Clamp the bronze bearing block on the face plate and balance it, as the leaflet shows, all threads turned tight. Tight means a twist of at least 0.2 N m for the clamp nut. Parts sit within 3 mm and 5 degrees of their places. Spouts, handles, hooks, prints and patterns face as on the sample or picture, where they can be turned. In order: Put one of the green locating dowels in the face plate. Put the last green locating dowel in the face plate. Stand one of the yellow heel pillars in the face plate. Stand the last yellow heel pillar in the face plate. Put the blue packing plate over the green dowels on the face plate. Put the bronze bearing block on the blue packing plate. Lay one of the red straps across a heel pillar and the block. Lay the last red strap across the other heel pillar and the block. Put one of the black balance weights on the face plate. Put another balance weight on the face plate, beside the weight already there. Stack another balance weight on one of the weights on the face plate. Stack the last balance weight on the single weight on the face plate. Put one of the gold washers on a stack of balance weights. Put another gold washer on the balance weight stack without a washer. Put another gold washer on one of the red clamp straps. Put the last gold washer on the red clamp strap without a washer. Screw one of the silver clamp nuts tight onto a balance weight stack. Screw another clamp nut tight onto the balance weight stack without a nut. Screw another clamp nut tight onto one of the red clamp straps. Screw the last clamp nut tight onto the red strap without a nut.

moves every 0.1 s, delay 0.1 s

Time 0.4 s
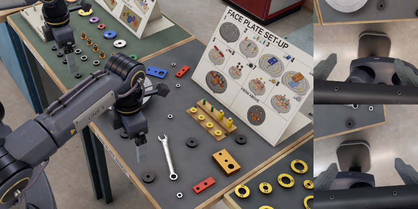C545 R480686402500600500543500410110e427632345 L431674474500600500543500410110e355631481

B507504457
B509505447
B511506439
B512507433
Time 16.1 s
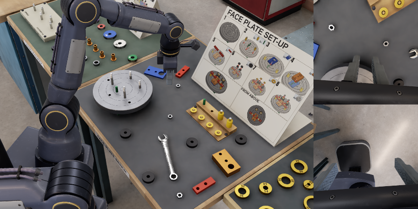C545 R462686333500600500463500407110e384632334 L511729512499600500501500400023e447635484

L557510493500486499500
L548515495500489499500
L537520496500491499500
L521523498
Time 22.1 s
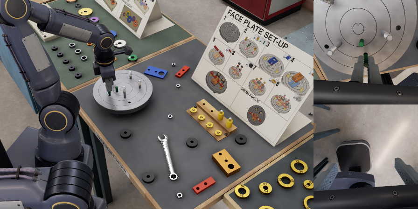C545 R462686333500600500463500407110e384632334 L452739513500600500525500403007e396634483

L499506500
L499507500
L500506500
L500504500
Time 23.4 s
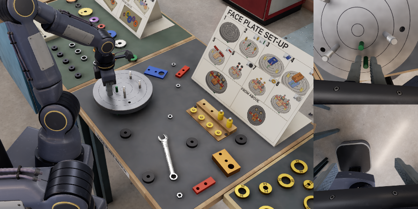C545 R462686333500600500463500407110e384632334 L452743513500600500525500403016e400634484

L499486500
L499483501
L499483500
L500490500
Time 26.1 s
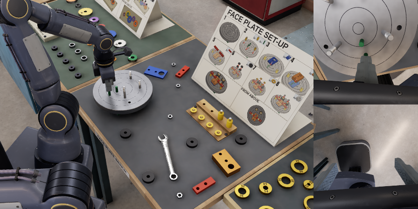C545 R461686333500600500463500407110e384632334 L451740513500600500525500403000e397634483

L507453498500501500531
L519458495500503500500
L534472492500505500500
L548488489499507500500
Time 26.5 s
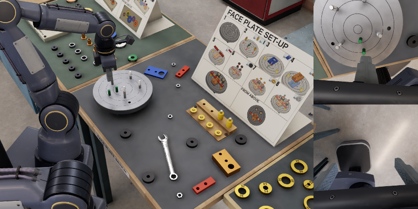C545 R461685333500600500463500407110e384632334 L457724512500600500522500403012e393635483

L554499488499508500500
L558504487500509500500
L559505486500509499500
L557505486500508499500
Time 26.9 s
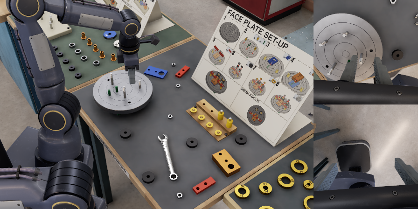C545 R462686333500600500463500407110e384632334 L478723507499600500512500401031e410632486

L558505486500508499500
L558505486500509499500
L557505487500509499500
L557504487500509499500
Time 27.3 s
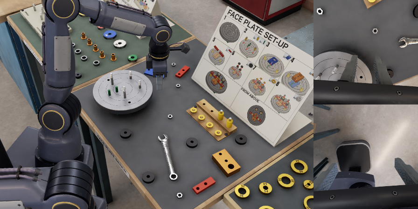C545 R462686333500600500463500407110e384632334 L505725501500600500498500400031e440633483

L557504487500508499500
L556504487500508499500
L556505487500508499500
L557505487500509500500
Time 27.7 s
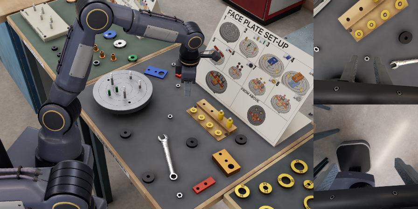C545 R462686333500600500463500407110e383632334 L530727495500600500486500401031e462640478

L554506488500508500500
L544511490500507499500
L532517493500505499500
L519521496
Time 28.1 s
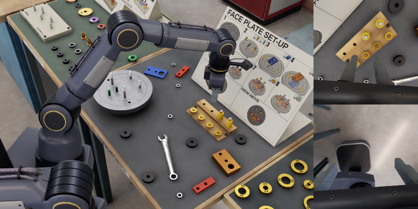C545 R462686333500600500463500407110e383632334 L549731490499600500476500403031e476650475

L508521499500501499500
L501513500
L499504499
hold
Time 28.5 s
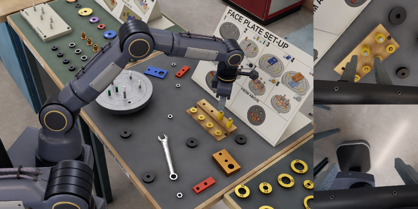C545 R462686333500600500463500407110e383632334 L555739489500600500473500404031e482656475

hold
L500508500
L500518500
L500525500
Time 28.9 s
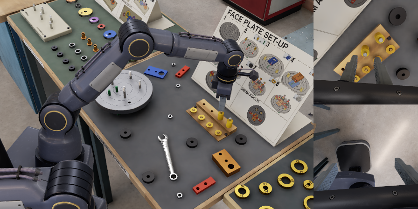C545 R462686333500600500463500407110e383632334 L555740489500600500473500404031e482656475

L499525501
L498522501
L499515500
L499507499
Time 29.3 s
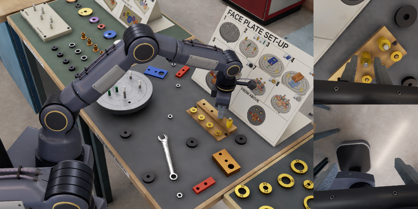C545 R462686333500600500463500407110e383632334 L555751489500600500473500404031e485660475

hold
hold
L499499500500500500469
hold
hold
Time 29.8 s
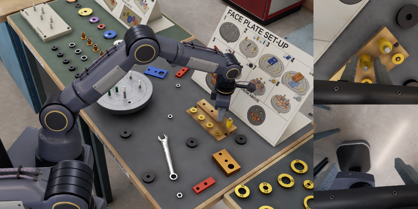C545 R462686333500600500463500407110e383632334 L555753489500600500473500404031e486661475

hold
hold
hold
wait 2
L499487500
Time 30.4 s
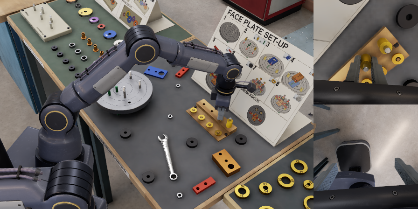C545 R462686333500600500463500407110e383632334 L555753489500600500473500404019e486661475

L498474500
L496457501
L492448502
L480451508
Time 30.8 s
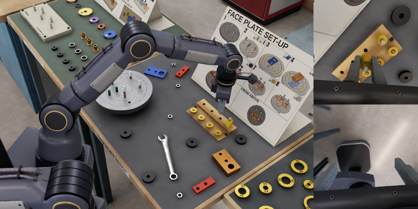C545 R462686333500600500463500407110e383632334 L554737490500600500473500404019e480655475

L465462514
L453477519e461470506
L446485523
L444491523
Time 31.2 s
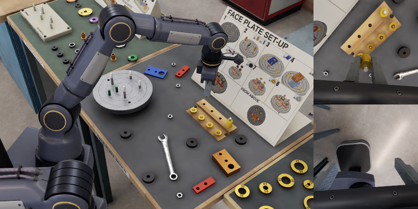C545 R462686333500600500463500407110e383632334 L539727496500600500474500404019e469645477

L444492524
L444492523
L444491523
L442491524
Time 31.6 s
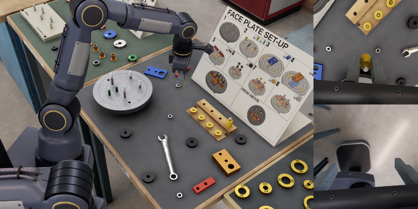C545 R462686333500600500463500407110e383632334 L516723506500600500473500404019e450636482

L444492524
L444492524
L444491523
L444491523
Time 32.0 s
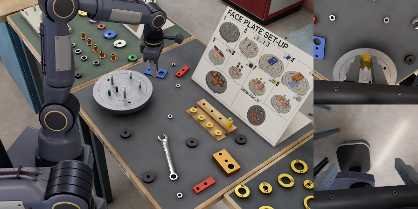C545 R462686333500600500463500407110e384632334 L489720518500600500473500404019e425631485

L443491524
L444492523
L444493523
L447496522
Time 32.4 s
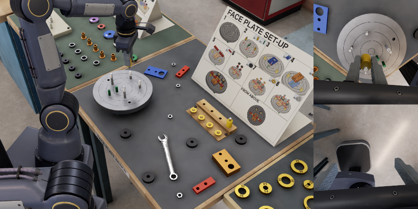C545 R462686333500600500463500407110e384632334 L466717528500600499473500404019e408631482

L452501520
L465510515
L478518509
L489524505
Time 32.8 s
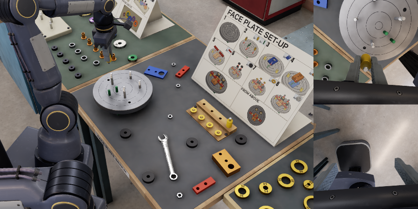C545 R461686333500600500463500407110e384632334 L450721534500600499473499404019e403632481

L495526502501500500500
L498527501
L499526500
L499525500
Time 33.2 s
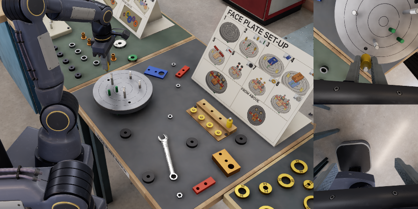C545 R462686333500600500463500407110e384632334 L449732535500600500473500404019e409631483

L500521499
L500513500
hold
hold
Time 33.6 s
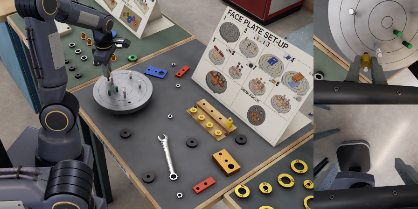C545 R462686333500600500463500407110e384632334 L449739535500600500473500404019e415631484

hold
L499502499
L499505499
L499507500
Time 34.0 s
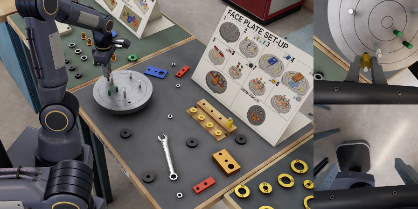C545 R462686333500600500463500407110e384632334 L449740535500600500474500404019e416631484

L499507500
L500508500
L499508499
L499505500
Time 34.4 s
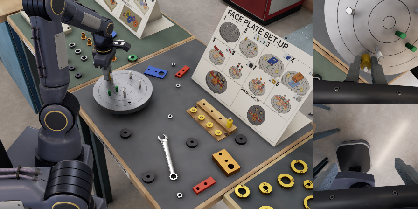C545 R462686333500600500463500407110e384632334 L449743535500600500474500404019e421631485

hold
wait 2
L499501500500500500510
L499501500500500500509
hold
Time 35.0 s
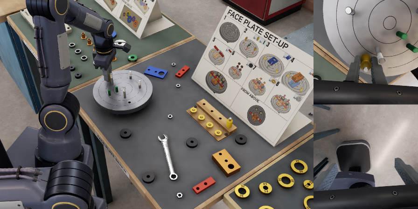C545 R462686333500600500463500407110e384632334 L449743535500600500474500404019e423631485

hold
L500499499
hold
hold
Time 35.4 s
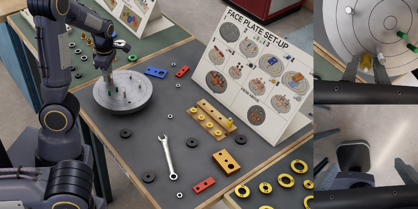C545 R462686333500600500463500407110e384632334 L449744535500600500473500404028e423631485

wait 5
L499500500
hold
hold
hold
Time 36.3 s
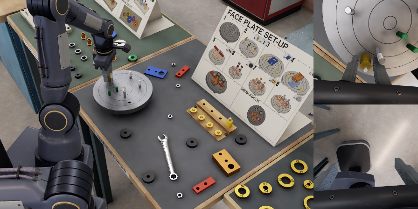C545 R462686333500600500463500407110e384632334 L449744535500600500474500404028e423631485

L500488500
L500475500
L502460499
L507453495500500500504
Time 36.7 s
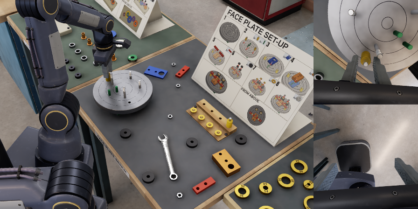C545 R462686333500600500463500407110e384632334 L449737535500600500473500404028e415631484

L521460489
L535475482
L547491477
L553500474
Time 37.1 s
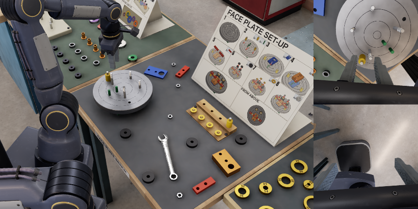C545 R461686333500600500463500407110e384632334 L463723528500600500474500404032e408631483

L555505473
L555505473
L554504473
L554504472
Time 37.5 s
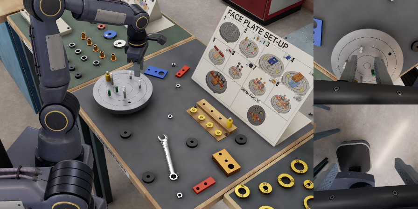C545 R462686333500600500463500407110e384632334 L483724518499600500473500404032e420631485

L555504472
L553504473
L554504473
L554504473
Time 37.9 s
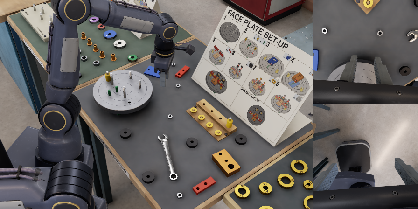C545 R462686333500600500463500407110e384632334 L509727505499600500474500404032e443634483

L554505473
L553504474
L554504474
L555504472
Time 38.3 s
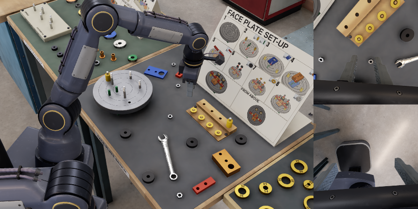C545 R462686333500600500463500407110e383632334 L530728495499600500473500404032e457638479

L554504473
L551505474
L545509477
L537513482
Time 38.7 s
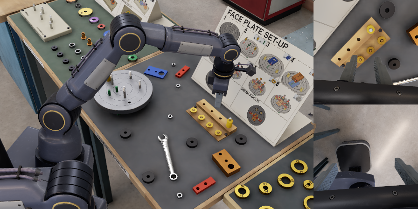C545 R462686333500600500463500407110e383632334 L555732483499600500473500404032e480653471

L523518489
L510520495
L502513499
hold
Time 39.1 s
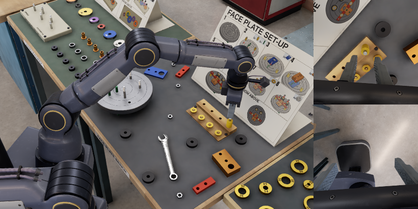C545 R462686333500600500463500407110e383632334 L561739479500600500473500404032e486659470

hold
hold
hold
L499508500
L499518500
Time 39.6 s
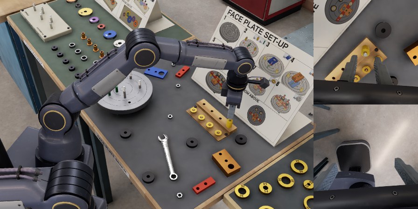C545 R462686333500600500463500407110e383632334 L561740479500600500473500404032e486660470

L499525501
L499525501
L499521500
L499515499
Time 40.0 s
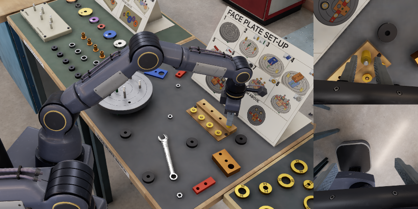C545 R462686333500600500463500407110e383632334 L561751480500600500473500404032e489664470

hold
L499501500
L499499500
L499499500500500500468
Le501501496
